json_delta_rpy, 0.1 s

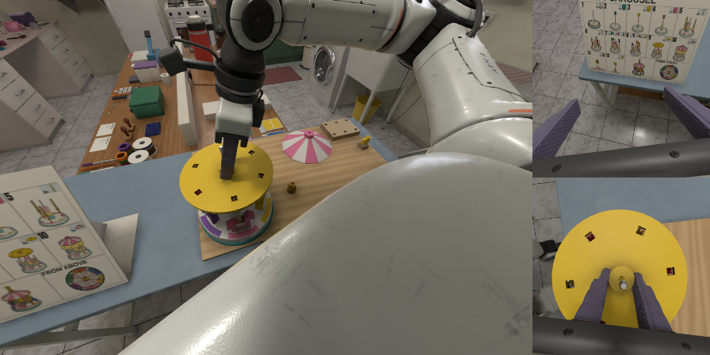R 390 -136 207, 14 21 -97, 83 -56 0, 34. L 234 419 351, 65 0 -76, 0 -100 0, 128. Base. Head -37 52. Camera 130 -46 497, 49 -38 -78, -61 -80 0

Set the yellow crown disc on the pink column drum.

{"right": {"position": {"x": 0.0, "y": 0.0, "z": -1.4}, "grip": 0.00}}
